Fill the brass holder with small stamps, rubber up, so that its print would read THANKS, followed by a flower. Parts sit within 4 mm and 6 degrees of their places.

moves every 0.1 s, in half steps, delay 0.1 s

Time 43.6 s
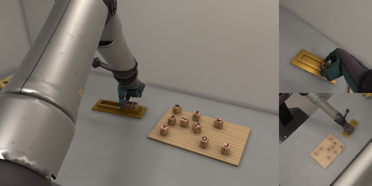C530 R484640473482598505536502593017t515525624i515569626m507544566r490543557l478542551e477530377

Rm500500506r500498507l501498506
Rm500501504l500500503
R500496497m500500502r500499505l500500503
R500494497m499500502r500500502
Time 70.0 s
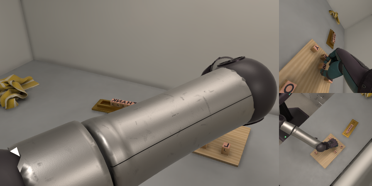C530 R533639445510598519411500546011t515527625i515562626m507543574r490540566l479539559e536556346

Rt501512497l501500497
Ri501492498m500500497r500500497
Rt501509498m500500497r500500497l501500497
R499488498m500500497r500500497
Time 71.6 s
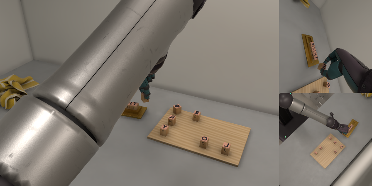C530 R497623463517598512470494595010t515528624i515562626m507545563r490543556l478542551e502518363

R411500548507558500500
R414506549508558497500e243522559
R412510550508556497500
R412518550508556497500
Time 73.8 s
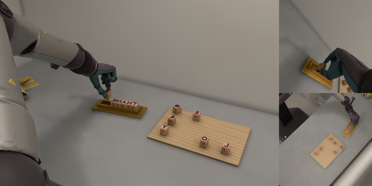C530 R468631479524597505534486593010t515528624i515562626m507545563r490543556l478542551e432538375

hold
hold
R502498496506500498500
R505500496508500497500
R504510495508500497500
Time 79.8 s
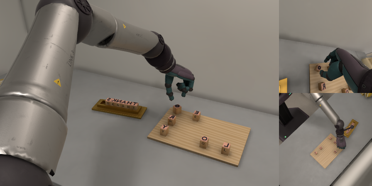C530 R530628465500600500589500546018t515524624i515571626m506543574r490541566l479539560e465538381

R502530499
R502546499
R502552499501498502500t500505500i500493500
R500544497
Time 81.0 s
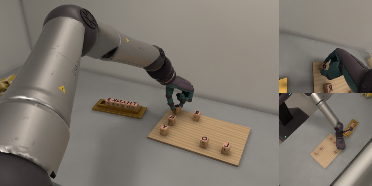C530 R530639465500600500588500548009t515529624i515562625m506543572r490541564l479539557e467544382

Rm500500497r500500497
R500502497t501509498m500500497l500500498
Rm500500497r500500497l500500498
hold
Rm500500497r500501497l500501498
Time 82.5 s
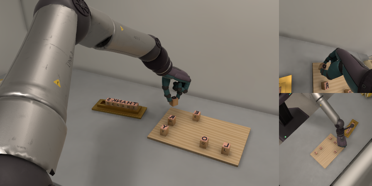C530 R523627467502600500584499554010t515529624i515562626m507545563r490542556l478541551e461534380

R359468530500456490500
R355482531503454490500
R355492531503454490500
R353502532504454492500
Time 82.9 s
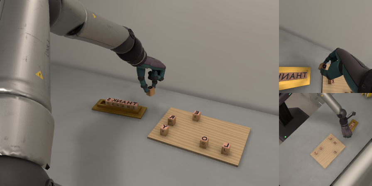C530 R501622472507600501568494573010t515529624i515562626m507545563r490542556l478541551e449529377

R353512532504454492500
R362524528504456492500
R376532525504460492500
R396534519505468494500
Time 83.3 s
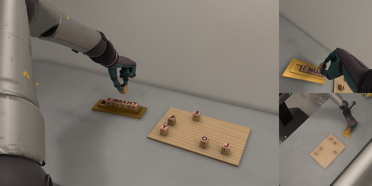C530 R477625477511599506547490587010t515529624i515562626m507545563r490542556l478541551e440530375

R421532515505476496500
R447524510503482498500
R471516505
R486508501
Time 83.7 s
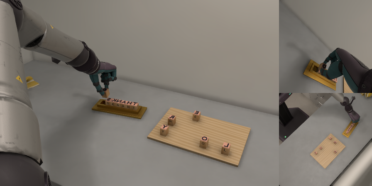C530 R465630480513599509534487593010t515529624i515562626m507545563r490542556l478541551e437534375

hold
hold
hold
hold
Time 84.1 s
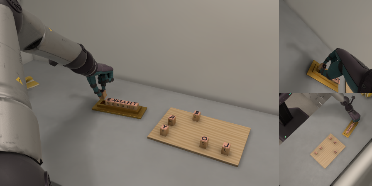C530 R463631480513599510533487593010t515529624i515562626m507545563r490542556l478541551e436535375

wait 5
R500496497
Rt502509498m500500499r500501499l500501499
hold
hold
R503508498501498502500
R504516499500498503500
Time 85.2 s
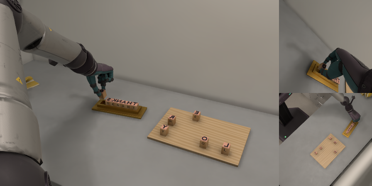C530 R463631480513599510533487593010t516529624i515562626m507545563r490543556l478542550e436534375

R509524498
R509522498
R508518497
R504514495
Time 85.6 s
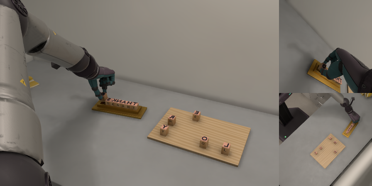C530 R464635480512599509533487594010t516529624i515562626m507545563r490543556l478542550e438537377

R500510493
R498506491498500501500
R501506494493500508500
R506508501485500514500
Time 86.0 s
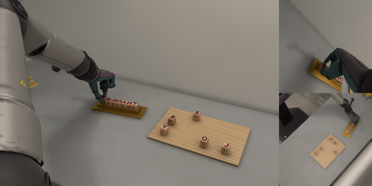C530 R464637480511599508533489594010t516529624i515562626m507545563r490543556l478542550e438537377

R509510505483500521500
R509510505484500522500
R507506502491500517500
R503500500
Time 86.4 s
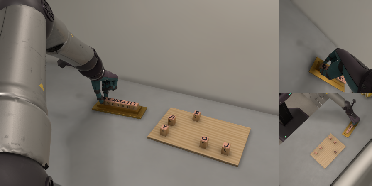C530 R465639481500600499533500594010t516529624i515562626m507545563r490543556l478542550e451538380

hold
hold
hold
hold
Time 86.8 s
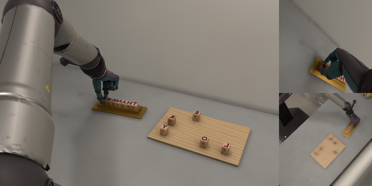C530 R465639481499600499533502594010t516529624i515562626m507545563r490543556l478542550e452538380

Rt500505499i501495499
Rt500501500i500499500
Rt500498500i500502500
Rt500496500i499504500
R500500497t500494500i500508500m500500502r500499502l500499501
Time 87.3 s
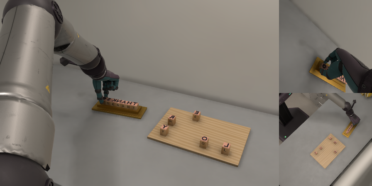C530 R465639481498600499533502594012t516527625i515564626m507545563r490543556l478542550e452538380

Ri500507500m500497504r500498506l501498505
Rt499499500i500504500m500499507r500499504l500498504
Rr500497504l501498506
Ri500499500m500500506r500499505
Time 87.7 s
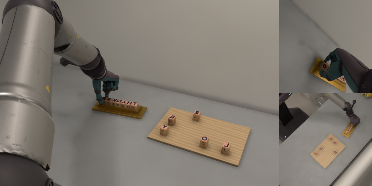C530 R465639481498600499533502594019t516523625i515571626m507543566r490541560l478540554e452538380

R502496499m500500502l501499504
R502494499m499500502
R500492497m499500502r500500502
R502482496l500500501
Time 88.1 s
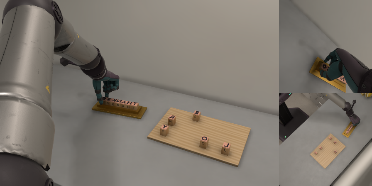C530 R465639481499600499533502594018t515524625i515570626m506543571r490540565l479539559e452538380

R500468497m500500502r500500501
R504442495m500501502
R507418490
R517394482
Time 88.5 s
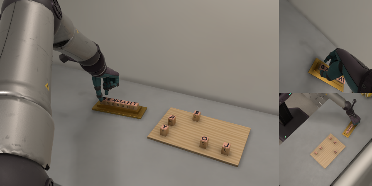C530 R465633481499600499533501594018t515524625i515570626m506543574r490540566l478539560e452532378

R525380473
R541384458
R558400440502500499500
R571430428
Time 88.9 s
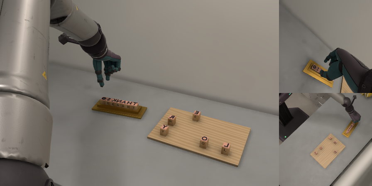C530 R469615476499600499533501594018t515524625i515570626m506543574r490540566l478539560e455516372

R574460423500500497500
R569482429
R554494443
R538498458
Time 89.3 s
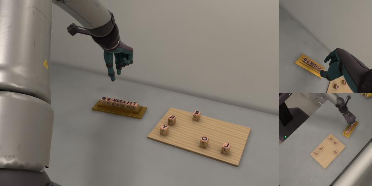C530 R481608465500600500533500594018t515524625i515570626m506543574r490540566l478539560e461506365

R525498473
R513498485
hold
hold
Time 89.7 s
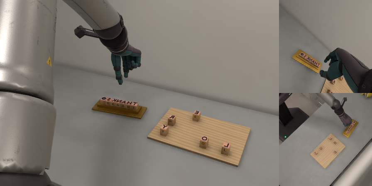C530 R485608461500600500533500594018t515524625i515570626m506543574r490540566l478539560e463504364

R502498496
hold
hold
hold
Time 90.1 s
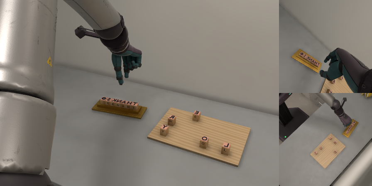C530 R485608461500600500533500594018t515524625i515570626m506543574r490540566l478539560e463504364

hold
hold
hold
hold
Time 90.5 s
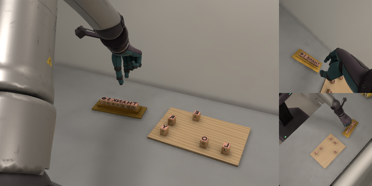C530 R485608461500600500533500594018t515524625i515570626m506543574r490540566l478539560e463504364

done
